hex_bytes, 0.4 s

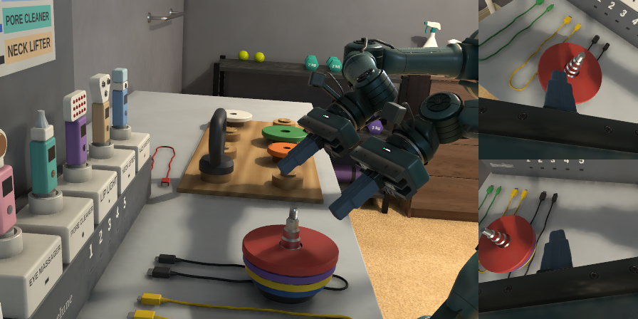R 97 286 880, -73 61 -30, -38 0 92, 0. L 163 295 722, -72 62 -30, -39 -1 92, 0. Base. Camera 434, 2 30 95, 100 -6 0

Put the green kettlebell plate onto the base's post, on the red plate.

800800800800800800FF5800800800800800800FFF7F08015E2
